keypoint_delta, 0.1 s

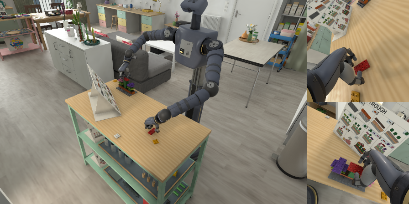R -221 772 1454, 19 96 -18, -71 1 -70, 21, tips 16 21 107, 17 71 108, 7 44 63, -10 42 56, -22 41 51. L 16 873 925, 0 100 0, 76 0 -65, 24, tips 17 -19 107, 16 -74 108, 6 -43 74, -10 -40 66, -21 -39 59. Base. Camera 893, 1 57 82, 100 -3 0

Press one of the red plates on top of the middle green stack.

R501497500496500497503500503t500500500i500501499m500498507r500499504l500499503 L500500500504500497497500503t500500500i500500500m499499499r500500500l501500500 B500500500
